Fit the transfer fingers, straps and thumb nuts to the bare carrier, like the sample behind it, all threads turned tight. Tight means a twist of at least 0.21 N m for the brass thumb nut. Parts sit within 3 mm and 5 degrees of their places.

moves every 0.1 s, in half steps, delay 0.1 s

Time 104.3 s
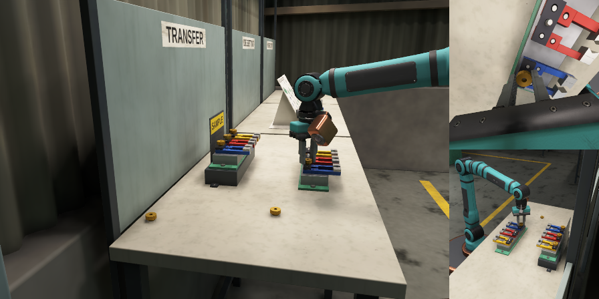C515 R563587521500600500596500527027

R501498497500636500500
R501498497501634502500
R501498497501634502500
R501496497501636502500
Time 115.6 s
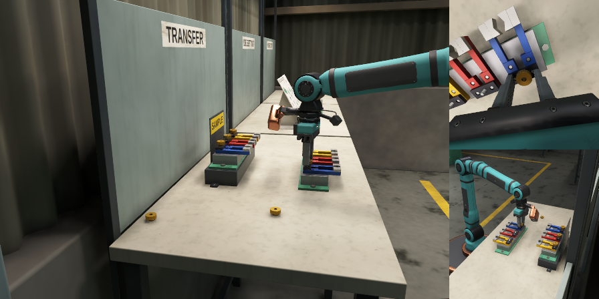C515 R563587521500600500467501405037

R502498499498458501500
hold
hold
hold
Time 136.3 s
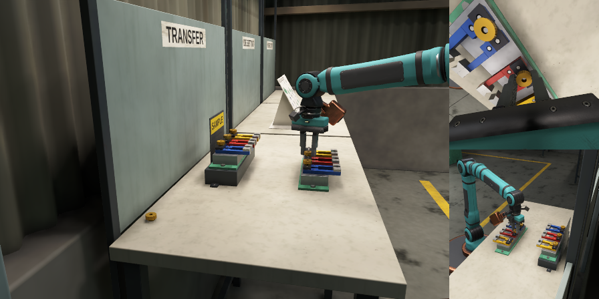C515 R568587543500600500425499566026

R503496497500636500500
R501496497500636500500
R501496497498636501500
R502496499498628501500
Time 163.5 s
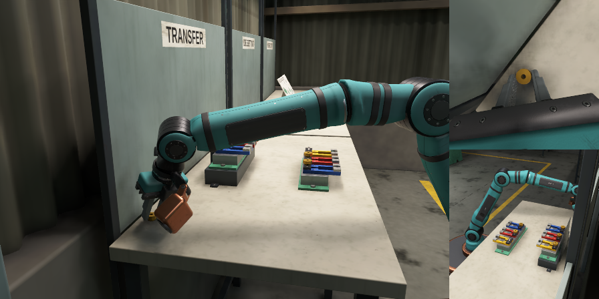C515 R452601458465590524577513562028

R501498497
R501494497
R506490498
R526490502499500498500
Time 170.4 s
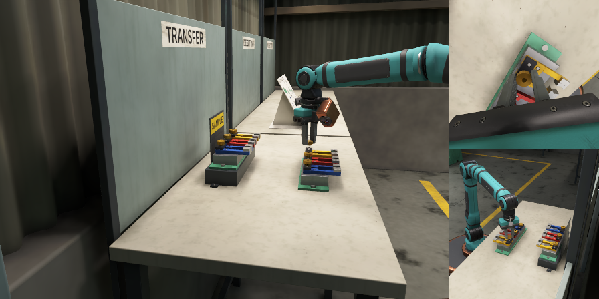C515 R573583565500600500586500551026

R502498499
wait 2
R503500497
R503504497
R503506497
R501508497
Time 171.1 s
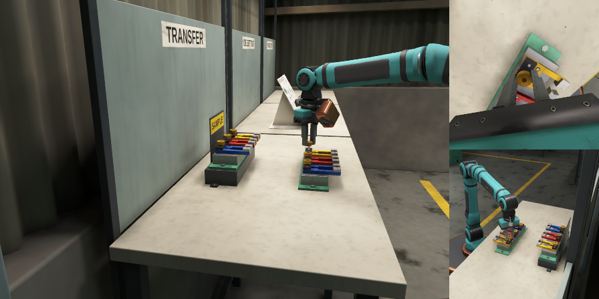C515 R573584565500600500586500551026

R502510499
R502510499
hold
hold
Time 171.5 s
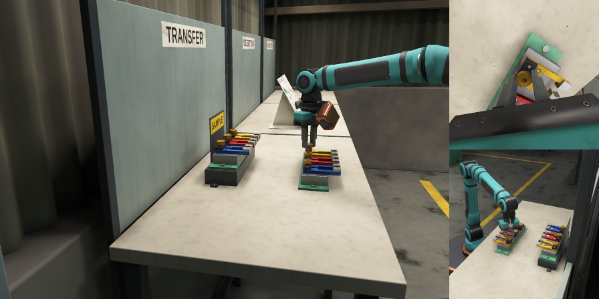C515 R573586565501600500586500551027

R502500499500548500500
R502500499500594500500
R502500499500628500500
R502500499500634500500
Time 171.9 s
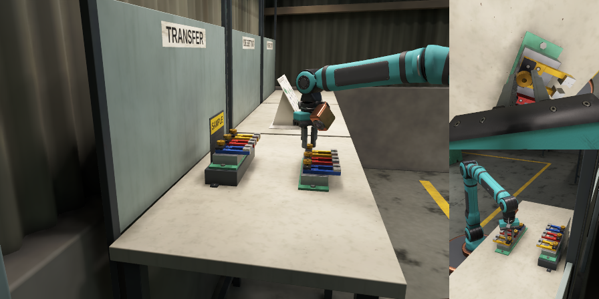C515 R574586565501600499596500530026

R502500499502636499500
R501500497502636499500
R499500498502638499500
R499500498502638499500
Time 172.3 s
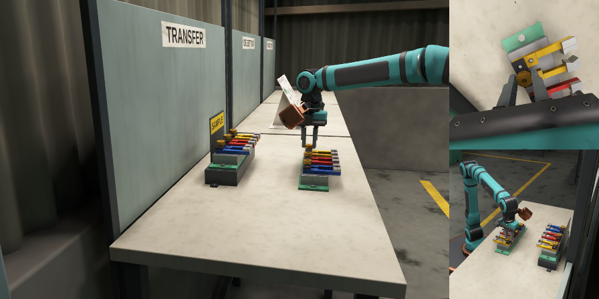C515 R574586565501600499587499450026

R500500500502636499500
R500500500503636501500
R500500500503636501500
R498500501503638501500
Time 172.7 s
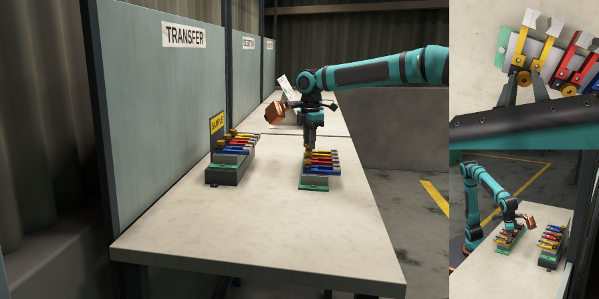C515 R574586565501600499521499402026

R498500501502638499500
R498500501502638499500
R499500503504636499500
R499500503504636499500
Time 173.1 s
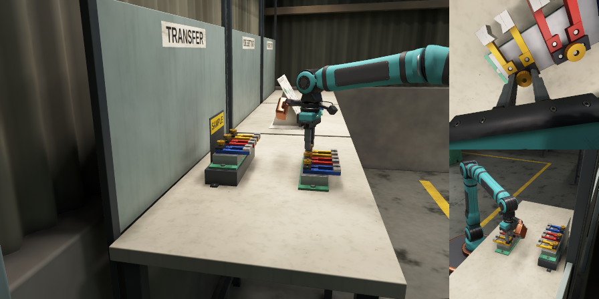C515 R574586565501600498441499419026

R499500503504636499500
R501498502504636499500
R501498502504636499500
R501498502502638499500
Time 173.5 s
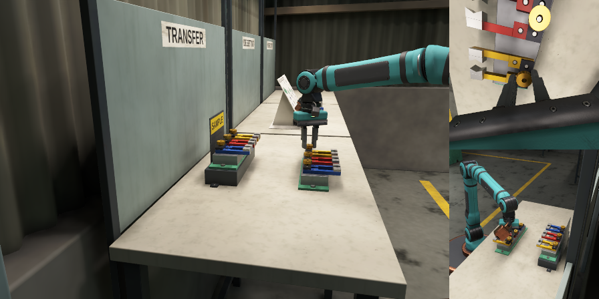C515 R574586565500600499401500490026

R501498502502638499500
R501498502501638497500
R501498502501636497500
R503498501501636497500
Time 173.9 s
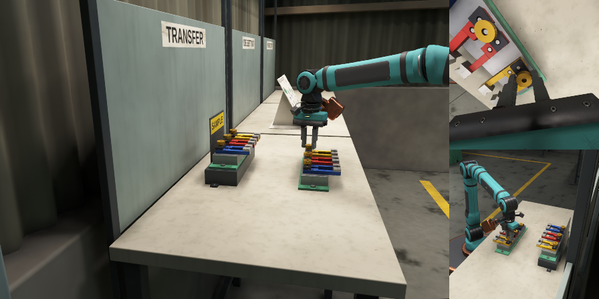C515 R573586565500600499426500567026

R503498501500636500500
R503498501500636500500
R503498501500638500500
R503498501500630500500
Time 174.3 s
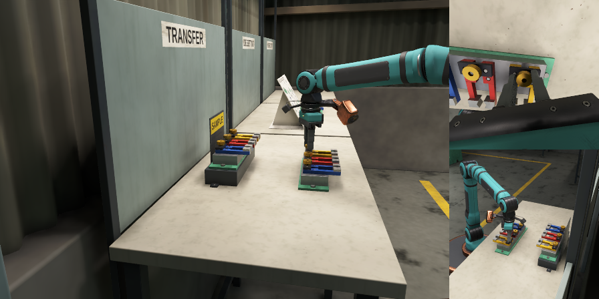C515 R573586565500600500500500600026

R503498501500590500500
R502498499500546500500
hold
hold
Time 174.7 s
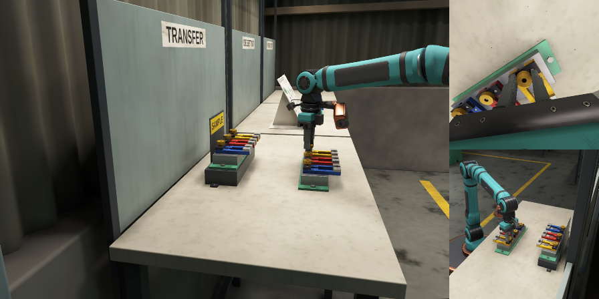C515 R573586565500600499556501583026

hold
R502498499500454500511
R502498499500406500500
R502498499500372500500
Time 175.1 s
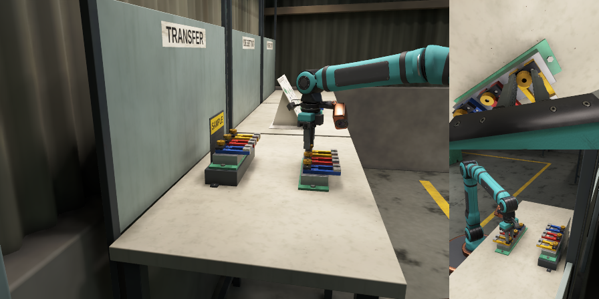C515 R573586565500600499553501585026

R504496499500366500500
R504496499500364500500
R502496499501364502500
R502498499501364502500
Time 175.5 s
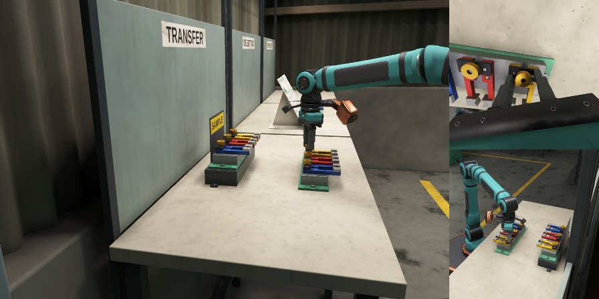C515 R574587565501600499476501597037

R501498497501366502500
R503498497503364501500
R501496497501364502500
R504496499501364502500
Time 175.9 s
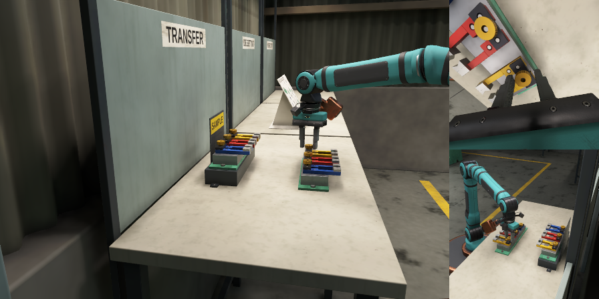C515 R573587565501600499412501547037

R502496499500366500500
R502498499501366502500
R501498497501364502500
R503498497501364502500
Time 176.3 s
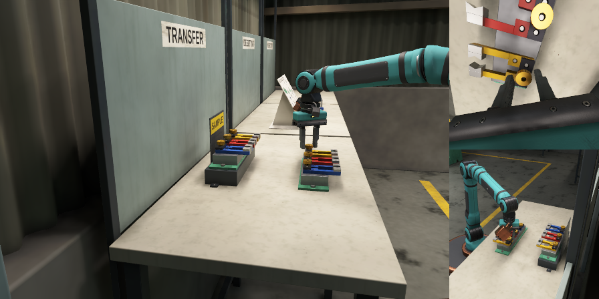C515 R573587565501600499406501466037

R503496497501364502500
R502496499498366501500
R502498499498364501500
R502498499498364501500
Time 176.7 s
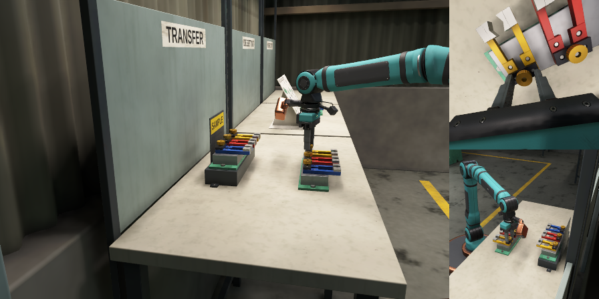C515 R573586565501600500463500407037

R503496497499364503500
R503496497499366503500
R502498499498366501500
R502498499500364500500
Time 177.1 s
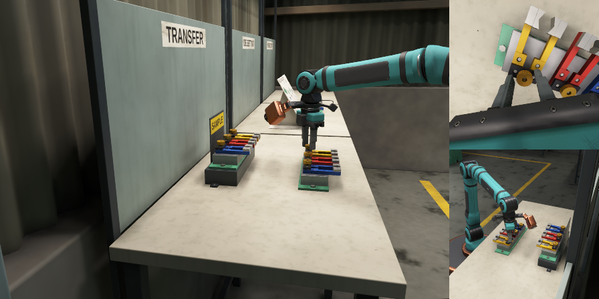C515 R574586565500600500544500410037

R502498499500364500500
R501496497498364501500
R502496499498366501500
R502498499498364501500
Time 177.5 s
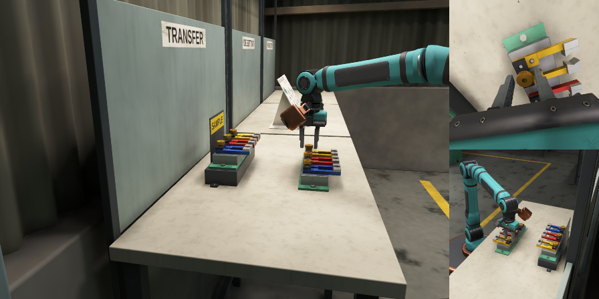C515 R574586565500600500596500473037

R502498499500372500500
R501498497500410500500
hold
hold
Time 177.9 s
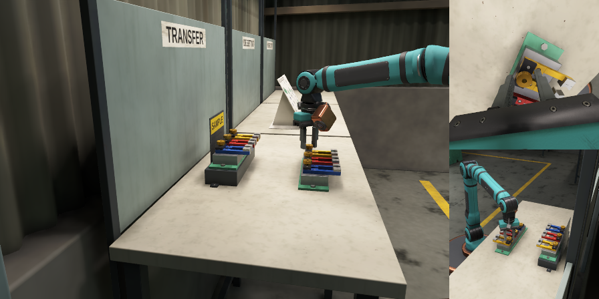C515 R573587565500600500588500547037

hold
R504496499
hold
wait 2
R504496499
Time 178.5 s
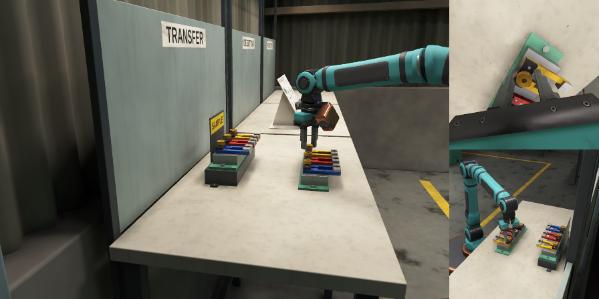C515 R574586565500600499586500551037

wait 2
R501498497500546500463
R501498497500592500500
R504498499502626499500
R504498499502634499500
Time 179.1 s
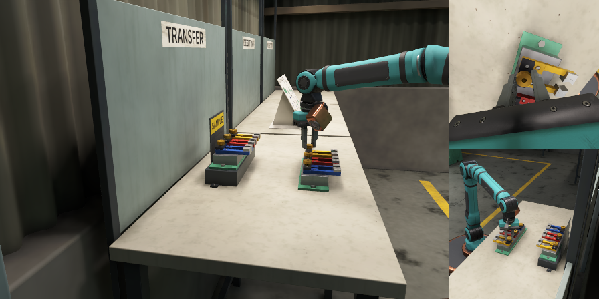C515 R574586565500600499598500520026

R502498499502636499500
R502498499500636500500
R502498499500636500500
R502498499500636500500
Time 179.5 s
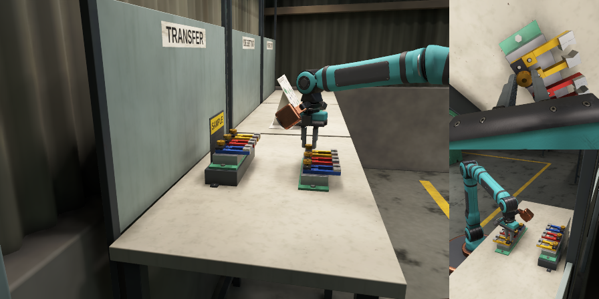C515 R574586565500600499581499441026

R502498499502636499500
R500496500502636499500
R500496500502636499500
R500496500502636499500
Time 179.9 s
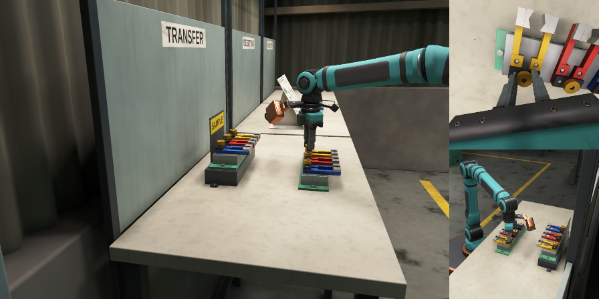C515 R574586565501600499510499400026

R501496502502636499500
R501496502502636499500
R501496502502636499500
R501496502504634499500
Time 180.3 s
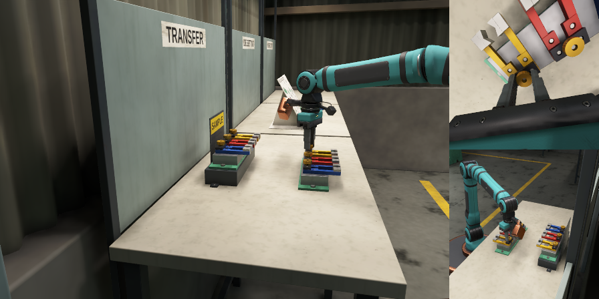C515 R574587565500600498432499426026

R501496502504634499500
R501496504503636497500
R501496504501636497500
R503496503501636497500
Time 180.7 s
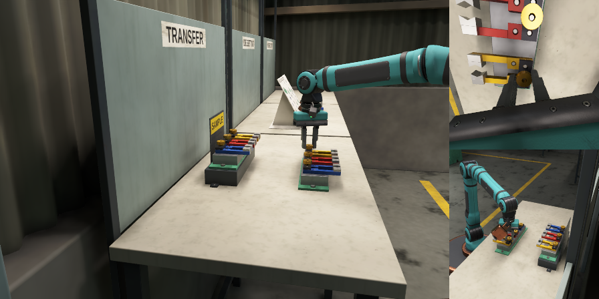C515 R574587565500600499400500501026

R503496503501636497500
R503496503501636497500
R503496503501636497500
R503496503501634497500
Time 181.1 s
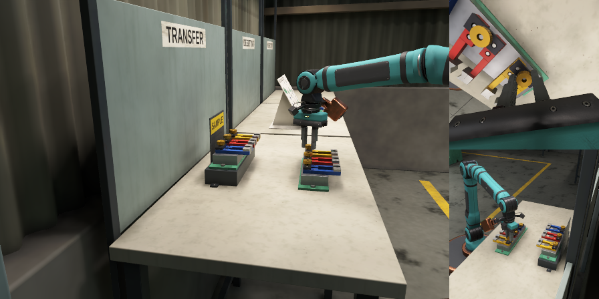C515 R573587565499600499434500575026

R505496503501634497500
R504496501501636497500
R504496501501636497500
R504496501499628498500
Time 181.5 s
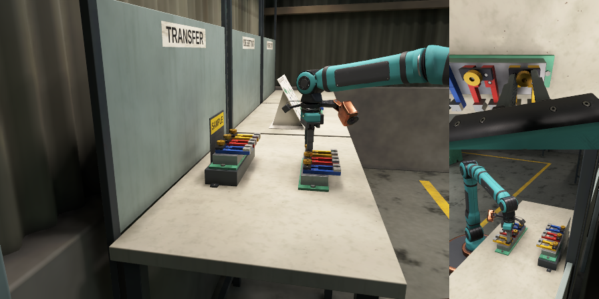C515 R573587565500600500511500599026

R504496501500588500500
R504496501500544500500
hold
hold
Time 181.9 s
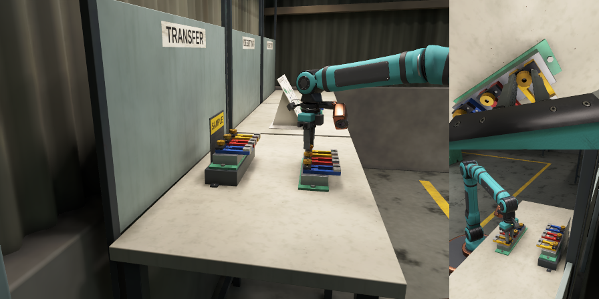C515 R573587565500600499557500582026

hold
R504496501500454500511
R504496501500406500500
R504496501500372500500
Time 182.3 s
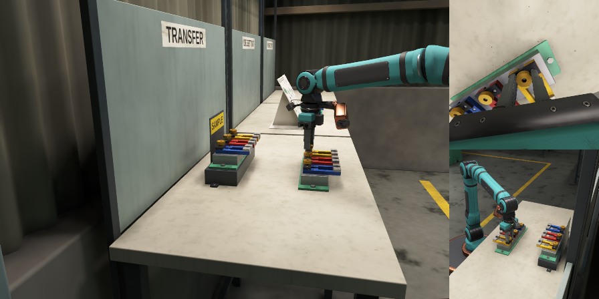C515 R574587565500600499546500589036

R501496497500364500500
R501496497500364500500
R501496497500364500500
R502498499501364502500
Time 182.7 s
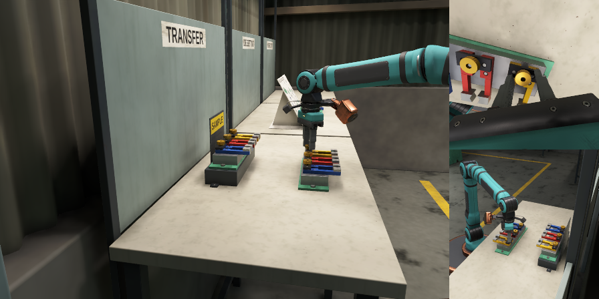C515 R574586565501600499465501594037

R501498497501364502500
R501498497501364502500
R503496497501366502500
R504496499501366502500
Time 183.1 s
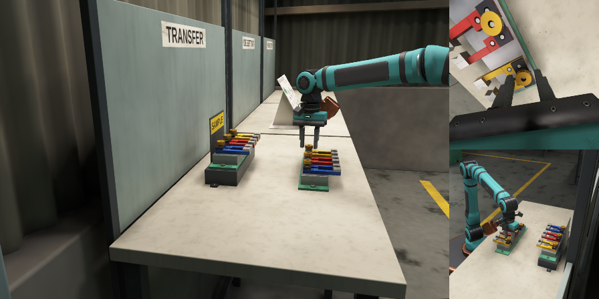C515 R574586565501600499407501537037

R504496499501364502500
R502498499501364502500
R502498499501364502500
R502498499501366502500
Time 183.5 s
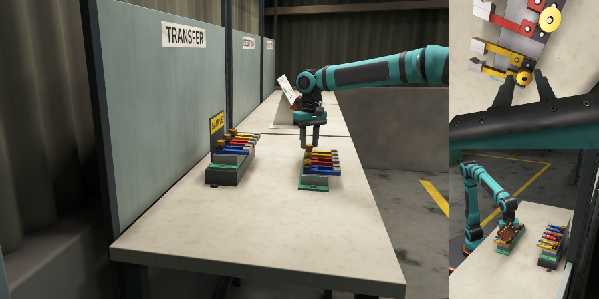C515 R574586565501600499410500456037

R501496497501364502500
R501496497500364500500
R501498497500364500500
R504498499498366501500
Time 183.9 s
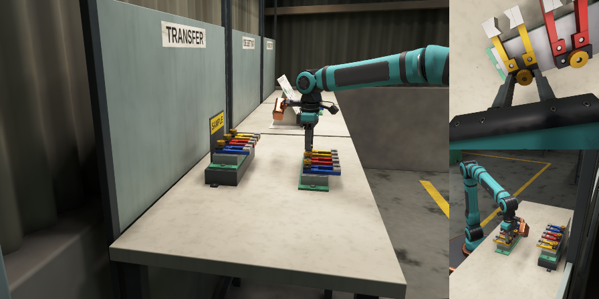C515 R574586565501600500473500404037

R504498499498366501500
R504496499498364501500
R501496497499364503500
R501498497498364501500
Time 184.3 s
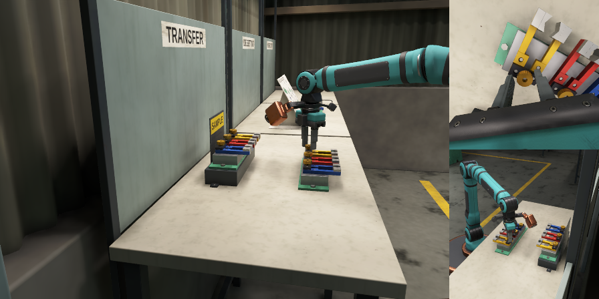C515 R574586565501600500553500415037

R502498499498366501500
R502498499500366500500
R502496499498364501500
R501496497500364500500
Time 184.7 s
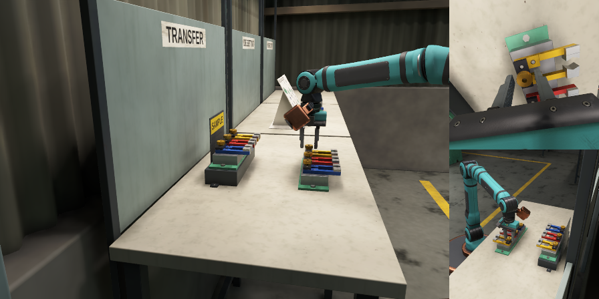C515 R574586565500600500598500483037

R502498499500372500500
R502498499500412500500
R504498499500456500500
hold
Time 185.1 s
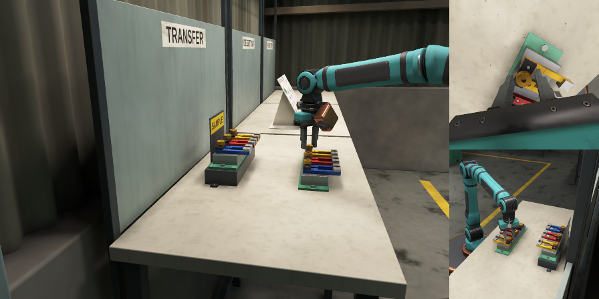C515 R574586565500600500587500549037

hold
R501496497
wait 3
R499498498
hold
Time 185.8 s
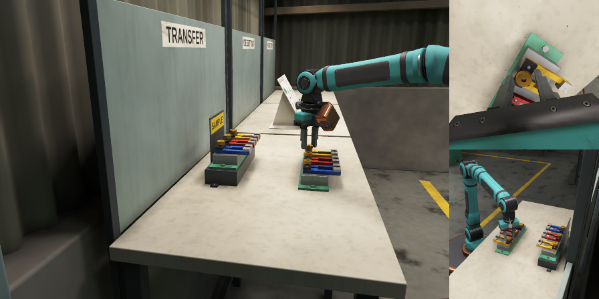C515 R574586565500600500586500551037

hold
hold
hold
R504496499500546500463
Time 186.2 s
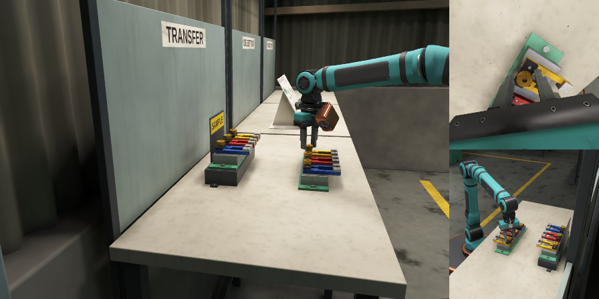C515 R573587565500600500586500551037

R504496499500592500500
R502496499500626500500
R501498497500634500500
R501498497500636500500
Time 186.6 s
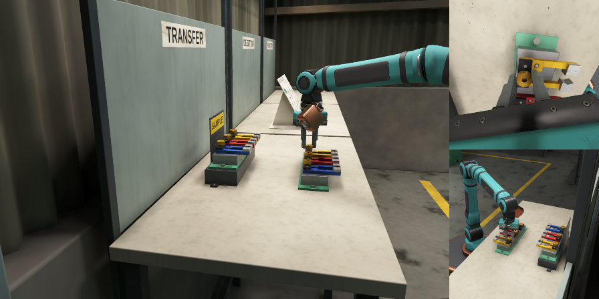C515 R574586565500600500600500499027

R499498498500636500500
R499498498500636500500
R499496498502636499500
R499496498502636499500
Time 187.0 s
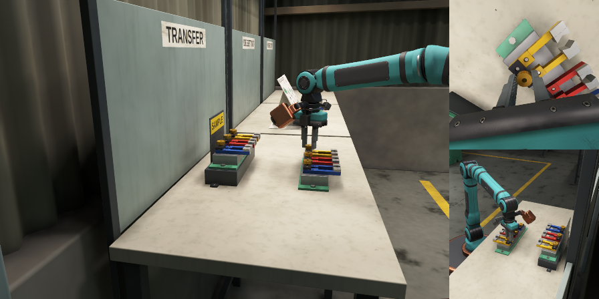C515 R574587565501600499566499425027

R497496499503636501500
R498496501503636501500
R498496501503636501500
R500496500503636501500
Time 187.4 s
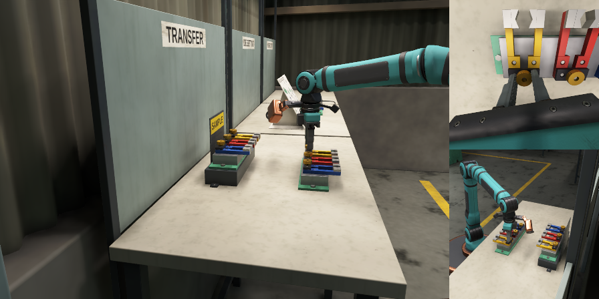C515 R574587565501600499489499401026

R500496500503634501500
R500496500502634499500
R500496500504636499500
R501496502504636499500
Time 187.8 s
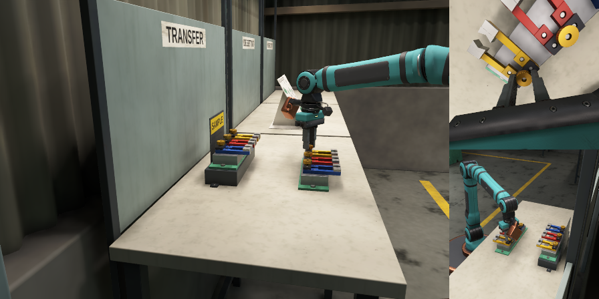C515 R574587565500600498419499442026

R501496502504636499500
R501496502502636499500
R501496502501636497500
R501496502501636497500
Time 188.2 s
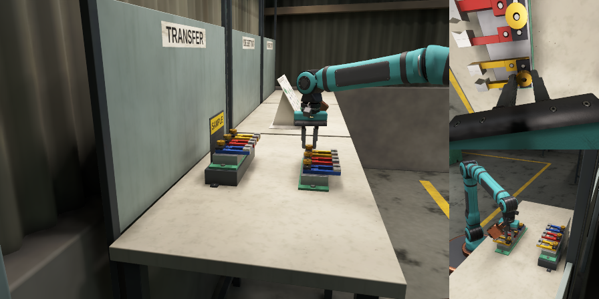C515 R574587565500600499402500522026

R501496502501634497500
R501496502502634499500
R500496500500636500500
R500496500500636500500
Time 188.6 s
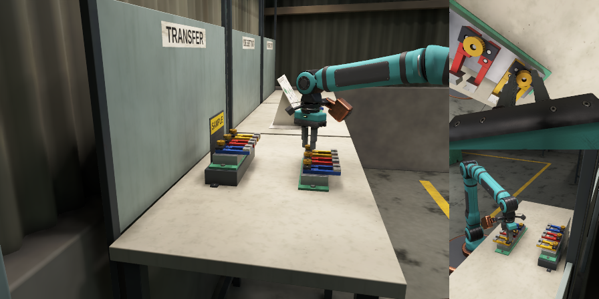C515 R574587565500600500450501587026

R500496500500636500500
R501496502500636500500
R501496502502628499500
R501496502502588499500
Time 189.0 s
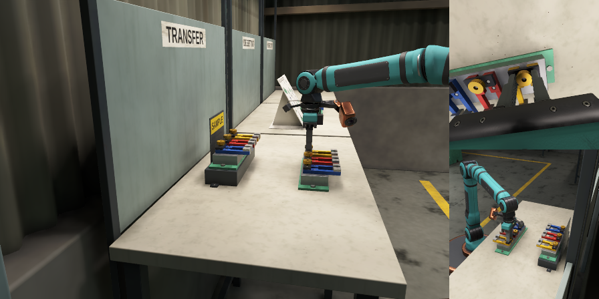C515 R574587565500600499532501595026

R500496500500544500500
hold
hold
hold
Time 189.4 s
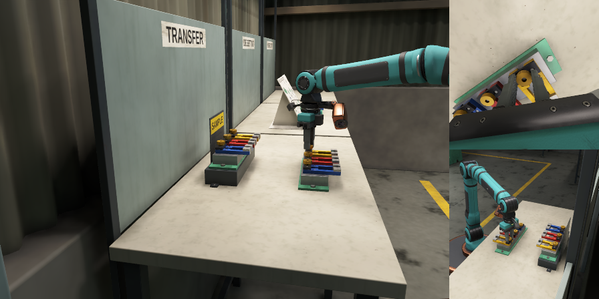C515 R574587565501600499558500582026

R500496500501452502511
R500496500501406502500
R502496499501372502500
R504496499501366502500
